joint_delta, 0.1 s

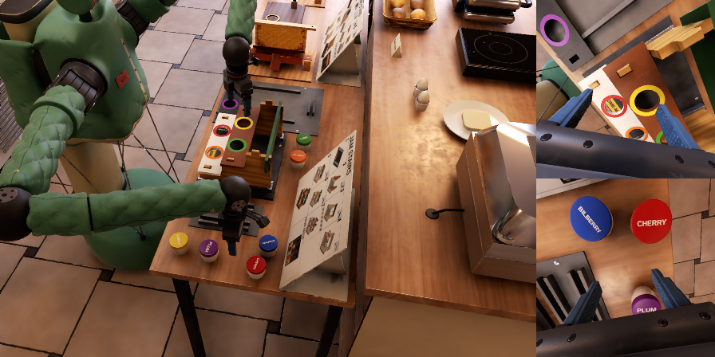R joints -46 107 40 109 98 -80 30, 671 -545 74, 0 0 -100, 0 -100 0, 75. L joints 126 20 -113 118 117 -67 130, 578 -73 176, 0 0 -100, 70 -71 0, 95. Torso joints 521. Base. Camera 863 -1237 1150, -10 65 -75, 98 17 2

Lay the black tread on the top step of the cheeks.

L484538515529481475348500 B500500500
